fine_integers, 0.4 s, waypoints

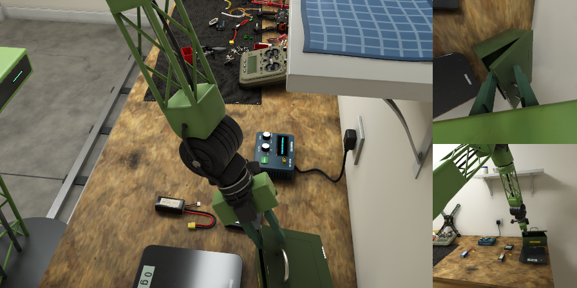R 912 -299 115, 50 -18 -85, 86 16 48, 35. Camera 881 -823 843, -11 73 -67, 99 14 -1
91196,-29933,11534,17349,19489,2848,3453

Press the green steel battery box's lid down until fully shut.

89392,-30312,8924,17367,19505,2775,3442
